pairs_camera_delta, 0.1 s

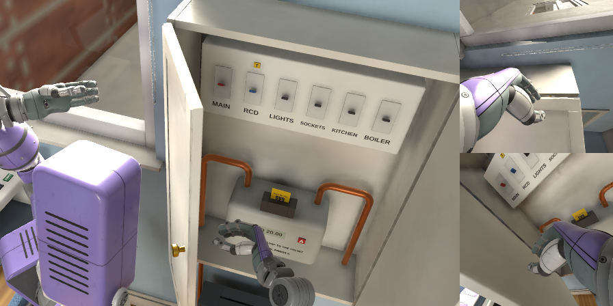R -20 189 1022, -92 -8 39, 36 -60 71, 21, tips 15 29 124, 21 64 125, 4 65 125, -12 72 122. L -315 -142 973, 93 -10 -35, -32 27 -91, 26, tips 15 -26 124, 20 -67 126, 4 -67 125, -13 -67 122. Camera 1031, 7 -75 -66

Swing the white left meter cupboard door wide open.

R: position x=+1 y=-18 z=-16 rotation rx=+0.3 ry=+0.3 rz=-0.3 grip=-1 thumb thumb_x=+0 thumb_y=+1 thumb_z=+0 index index_x=+0 index_y=+0 index_z=+0 middle middle_x=+0 middle_y=+0 middle_z=+0 ring ring_x=+0 ring_y=-5 ring_z=+0 | L: position x=+0 y=-16 z=-16 rotation rx=+0.0 ry=+0.1 rz=-0.1 grip=+1 thumb thumb_x=+0 thumb_y=+0 thumb_z=+0 index index_x=+0 index_y=+1 index_z=+0 middle middle_x=+0 middle_y=+0 middle_z=+0 ring ring_x=+0 ring_y=+1 ring_z=-1
